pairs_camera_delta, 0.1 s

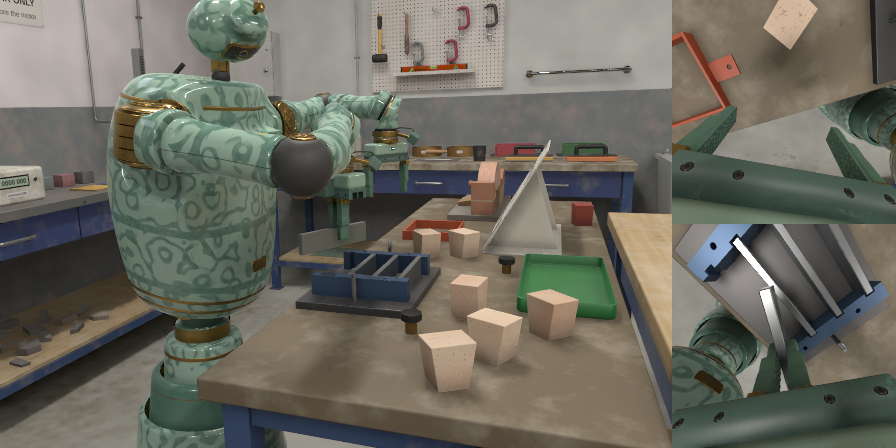R 7 18 1153, 3 98 18, 67 11 -73, 10. L 131 -89 1505, 3 98 19, -78 14 -60, 110. Base. Camera 368, -3 -98 -19

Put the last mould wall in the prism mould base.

R: position x=+2 y=-7 z=+34 rotation rx=-0.2 ry=-15.3 rz=-2.6 grip=-10 | L: position x=+0 y=+0 z=+0 rotation rx=-0.1 ry=+0.0 rz=+0.0 | base forward=+0 left=+0 turn_left=+0.0
